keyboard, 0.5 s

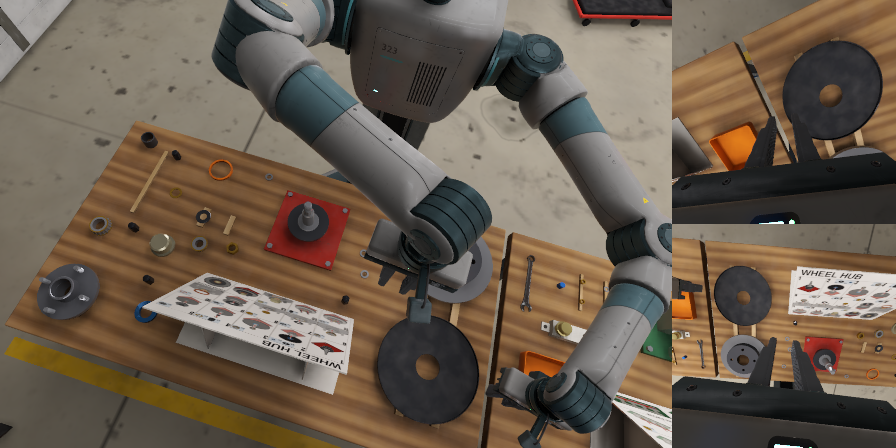R 136 618 163, -1 100 1, -93 -1 36, 26. L 409 883 -15, 0 100 1, -86 -1 51, 26. Base. Camera 1044, 6 92 39, 100 -6 0

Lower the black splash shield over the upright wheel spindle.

R> d38 f106 s24 e4 L> a3 f56 s5 e5
